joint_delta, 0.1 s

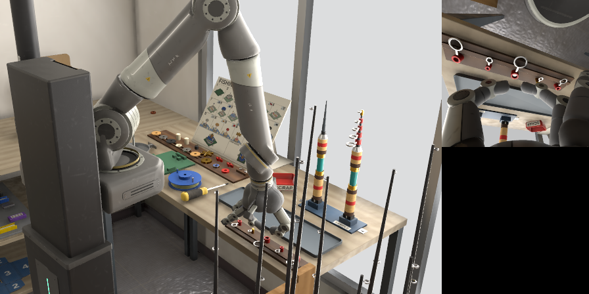R joints 48 35 4 133 -103 -12 -36, 396 -244 48, 25 5 -97, -20 98 0, 21, tips 0 -23 158, 30 124 158, 0 21 160, -30 125 157. Torso joints 795. Base. Camera -612 -1038 856, 66 64 -39, 70 -71 1

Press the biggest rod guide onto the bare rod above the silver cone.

R508505508499508505487499t500500500i500502498m500500500r500500500 B500500500
